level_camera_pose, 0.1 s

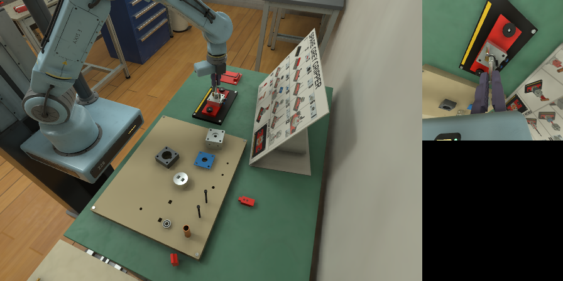R 12 514 705, 0 100 0, 92 0 38, 7. Base. Camera 602, -1 77 64, 100 2 0
R503628426500600500592500538007 B500500500

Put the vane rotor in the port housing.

R503629426500600501592499538021
